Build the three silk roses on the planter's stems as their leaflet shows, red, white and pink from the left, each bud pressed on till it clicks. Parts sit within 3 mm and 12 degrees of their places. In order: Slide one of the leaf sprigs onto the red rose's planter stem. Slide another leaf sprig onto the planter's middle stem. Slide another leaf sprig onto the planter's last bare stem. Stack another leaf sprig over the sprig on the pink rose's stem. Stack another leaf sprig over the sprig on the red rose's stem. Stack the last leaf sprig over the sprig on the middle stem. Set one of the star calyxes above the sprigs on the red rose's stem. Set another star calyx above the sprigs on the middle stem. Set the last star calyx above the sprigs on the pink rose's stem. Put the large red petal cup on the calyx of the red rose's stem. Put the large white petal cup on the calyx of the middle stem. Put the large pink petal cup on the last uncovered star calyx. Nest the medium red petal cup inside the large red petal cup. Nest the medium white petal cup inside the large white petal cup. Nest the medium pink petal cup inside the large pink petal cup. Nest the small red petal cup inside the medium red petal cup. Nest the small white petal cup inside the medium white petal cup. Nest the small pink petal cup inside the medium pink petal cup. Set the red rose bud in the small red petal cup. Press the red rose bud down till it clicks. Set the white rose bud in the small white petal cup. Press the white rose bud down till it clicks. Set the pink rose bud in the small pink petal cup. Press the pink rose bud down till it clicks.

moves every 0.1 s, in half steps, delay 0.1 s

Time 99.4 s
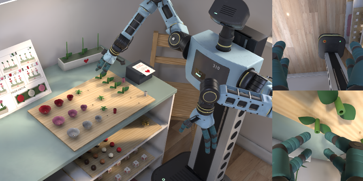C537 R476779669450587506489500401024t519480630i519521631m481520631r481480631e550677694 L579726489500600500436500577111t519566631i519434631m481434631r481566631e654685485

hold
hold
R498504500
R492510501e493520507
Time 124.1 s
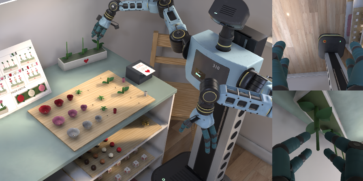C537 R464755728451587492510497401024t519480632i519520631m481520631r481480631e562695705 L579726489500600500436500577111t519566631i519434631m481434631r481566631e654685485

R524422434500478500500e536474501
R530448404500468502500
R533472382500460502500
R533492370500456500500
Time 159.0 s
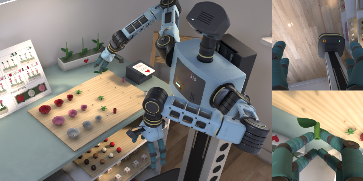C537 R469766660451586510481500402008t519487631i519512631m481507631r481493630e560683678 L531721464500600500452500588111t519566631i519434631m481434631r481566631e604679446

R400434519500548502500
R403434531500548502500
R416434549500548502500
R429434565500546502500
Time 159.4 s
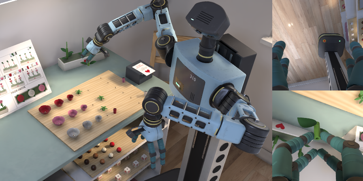C537 R455757664455587521458500409008t519487631i519512631m481507631r481493630e550687678 L531721464500600500452500588111t519566631i519434631m481434631r481566631e604679446

R448438583500546502500
R464442598502546502500
R482448610502548502500
R495454616502548502500
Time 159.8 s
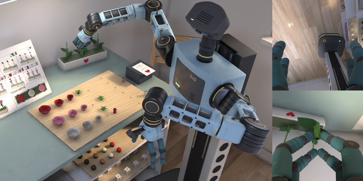C537 R446747678462587532435500424008t519487631i519512631m481507631r481493630e542690678 L531721464500600500452500588111t519566631i519434631m481434631r481566631e604679446

R504460621502548502500
R508464622502546502500
R508472622502546500500
R504478619502544500500
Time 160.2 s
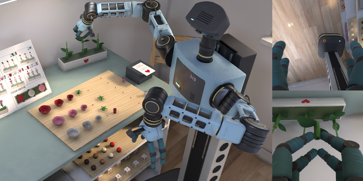C537 R446741698472587541417500444008t519487631i519512631m481507631r481493630e539690677 L531721464500600500452500588111t519566631i519434631m481434631r481566631e604679446

R497492602504538499500
R494504580504530501500
R495510549504520501500
R500512528
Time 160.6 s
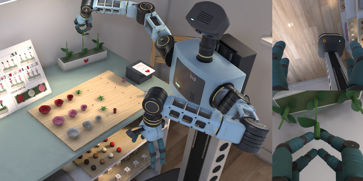C537 R445740714481587546407500462008t519487631i519512631m481507631r481493630e532693676 L531721464500600500452500588111t519566631i519434631m481434631r481566631e604679446

hold
hold
hold
hold
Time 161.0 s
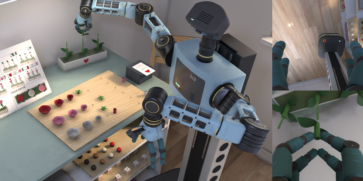C537 R445741717482586548406500465008t519487631i519512631m481507631r481493630e530694675 L531721464500600500452500588111t519566631i519434631m481434631r481566631e604679446

R502502500500498502500
R502506500499494504500
R502510500499490504500
R502514500497488505500
R502516500
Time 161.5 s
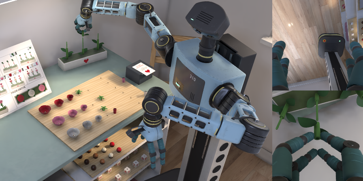C537 R445743717479586547408499462008t519487631i519512631m481507631r481493630e532693676 L531721464500600500452500588111t519566631i519434631m481434631r481566631e604679446

R502514500498494502500
R504510499
R504506499
hold
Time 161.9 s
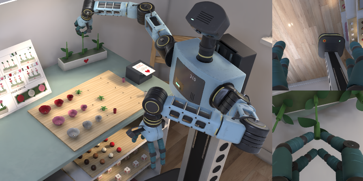C537 R445745717477586545409497459008t519487631i519512631m481507631r481493630e533693676 L531721464500600500452500588111t519566631i519434631m481434631r481566631e604679446

hold
hold
hold
hold
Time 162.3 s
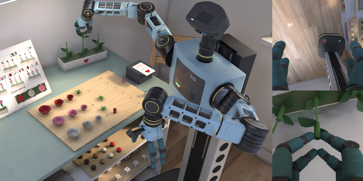C537 R445746717477586545409497459008t519487631i519512631m481507631r481493630e533693676 L531721464500600500452500588111t519566631i519434631m481434631r481566631e604679446

hold
R502496498
hold
hold
hold
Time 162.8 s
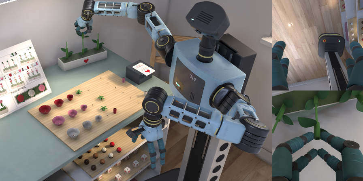C537 R445745717477586545409497459008t519487631i519512631m481507631r481493630e533693676 L531721464500600500452500588111t519566631i519434631m481434631r481566631e604679446

R504504499
R504510499
R504522499
R504530497
R504540497
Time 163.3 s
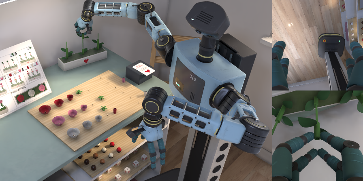C537 R445747717477586545409497459008t519487631i519512631m481507631r481493630e533693676 L531721464500600500452500588111t519566631i519434631m481434631r481566631e604679446

R504546499
R502548500
R502548500
R502546500500498500500
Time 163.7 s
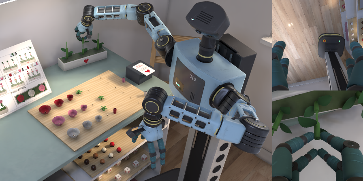C537 R445755717477586545409497459008t519487631i519512631m481507631r481493630e532694676 L531721464500600500452500588111t519566631i519434631m481434631r481566631e604679446

R504542497
R504534499
R504522499
R504512499
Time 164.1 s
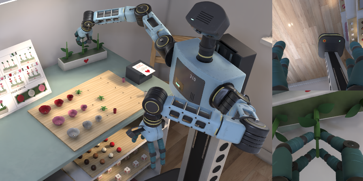C537 R445762716477586545409497458008t519487631i519512631m481507631r481493630e530695675 L531721464500600500452500588111t519566631i519434631m481434631r481566631e604679446

hold
hold
hold
Rt500502500i500496499r500502500
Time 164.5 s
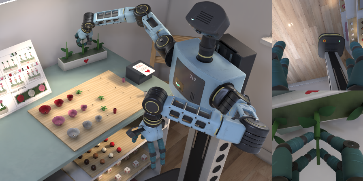C537 R445764716477586545409497458008t519487631i519512631m481507631r481493630e530696675 L531721464500600500452500588111t519566631i519434631m481434631r481566631e604679446

Rt500501500i500499500m500499500r500501500
Rt500499500i500501500m500501500r500499500
Rt500497500i500503500m500503500r500497500
Rt500495500i500505500m500506500r500494500
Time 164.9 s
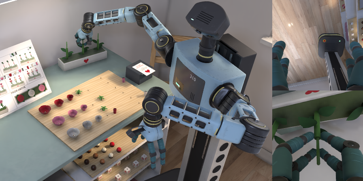C537 R445764716477586545409497458011t519486631i519513632m481508631r481492630e530696675 L531721464500600500452500588111t519566631i519434631m481434631r481566631e604679446

Rt500492500i500508499m500511500r500490500
Rt500496500i500506499m500510500r500491500
Rr500493500
Ri500501500
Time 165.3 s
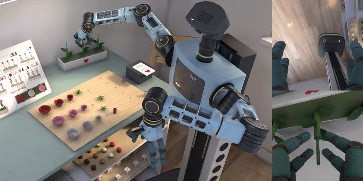C537 R445764716477586545409497458024t519480631i519520631m481518631r481482631e530696675 L531721464500600500452500588111t519566631i519434631m481434631r481566631e604679446

hold
hold
R502482500t500498500i500501500m500502500r500498500
R502462498
R503432495500498500500t500499500e517494506
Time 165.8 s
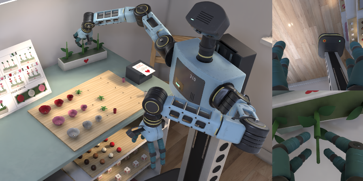C537 R445763716477586545409497458025t519479631i519521631m481520631r481480631e530695675 L531721464500600500452500588111t519566631i519434631m481434631r481566631e604679446

R506410489500496500500
R507412469500486500500
R510430448502476500500
R509460424502464500500
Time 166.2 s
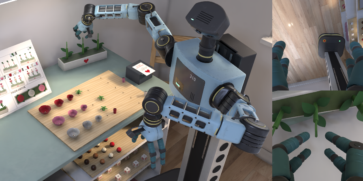C537 R445749712474586544412498452026t519478631i519521631m481521631r481479631e535692677 L531721464500600500452500588111t519566631i519434631m481434631r481566631e604679446

R506482408500458500500
R503498398500452498500
R498504393498450498500
R494508392500450498500
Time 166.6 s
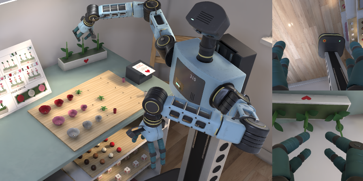C537 R445747696464586536427498431027t519478631i519521631m481521631r481479631e541689678 L531721464500600500452500588111t519566631i519434631m481434631r481566631e604679446

R490510390498448500500
R490512392498448500500
R490514392498448500500
R492516392500450500500e492514501
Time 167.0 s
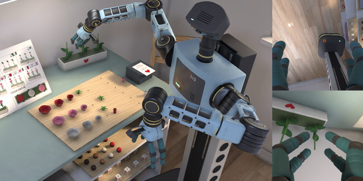C537 R443749678455586524450498413027t519478631i519521631m481521631r481479631e542689678 L531721464500600500452500588111t519566631i519434631m481434631r481566631e604679446

R494516392500450500500
R496516391500450500500
R500518393500448498500
R506520394500448500500
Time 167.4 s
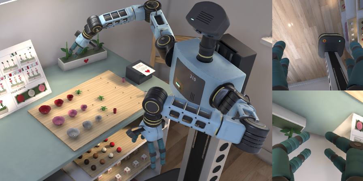C537 R441752660450586511477499403027t519478631i519521631m481521631r481479631e540691678 L531721464500600500452500588111t519566631i519434631m481434631r481566631e604679446

R513522395498450500500
R521524396498450500500
R529524399500450500500
R538526403500450500500
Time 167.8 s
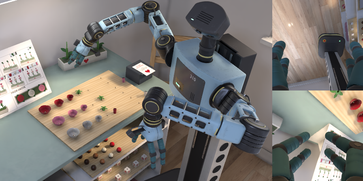C537 R443756642449586497506499400027t519478631i519521631m481521631r481479631e538692677 L531721464500600500452500588111t519566631i519434631m481434631r481566631e604679446

R547526406500450500500
R555526411500450498500
R562528416500450498500
R569528423498450500500
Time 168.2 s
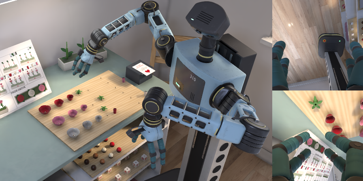C537 R450760629452586485530500405027t519478631i519521631m481521631r481479631e538691677 L531721464500600500452500588111t519566631i519434631m481434631r481566631e604679446

R574530428498450500500e510502502
R579530434500450500500
R584532437500448500500
R586532443500448500500
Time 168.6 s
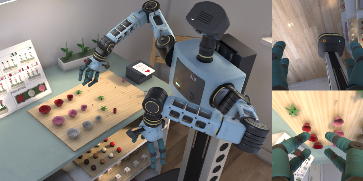C537 R462765616458586472556500417027t519479631i519521631m481521631r481479631e540691678 L531721464500600500452500588111t519566631i519434631m481434631r481566631e604678446

R589534446500450498500
R587538449500450498500
R586542451500452498500
R572546457500458500500
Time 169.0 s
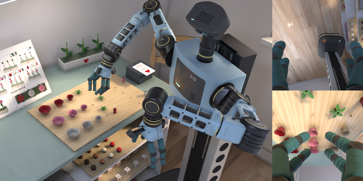C537 R478772606470586460580500440027t519478631i519521631m481521631r481479631e541690678 L531721464500600500452500588111t519566631i519434631m481434631r481566631e604678446

R557548465500466500500
R537542478500476500500
R521532489
R510520497
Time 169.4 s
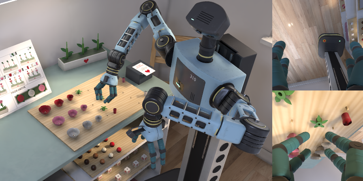C537 R485779601476586456588500453027t519478631i519521631m481521631r481479631e538691677 L531721464500600500452500588111t519566631i519434631m481434631r481566631e604678446

hold
hold
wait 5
R500498500
hold
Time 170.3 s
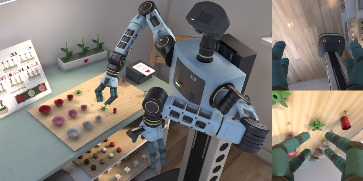C537 R485781601477586456589500454027t519478631i519521631m481521631r481479631e537692677 L531721464500600500452500588111t519566631i519434631m481434631r481566631e604679446

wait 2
R499506496
R497514490500498500500
R493524483
R491530477
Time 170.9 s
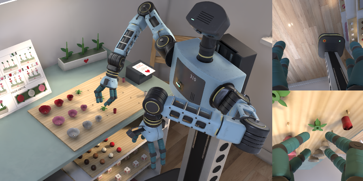C537 R485783599477586455589500454027t519478631i519521631m481521631r481479631e534694676 L531721464500600500452500588111t519566631i519434631m481434631r481566631e604678446

R491532479
R496530484
R499524492
R502518498
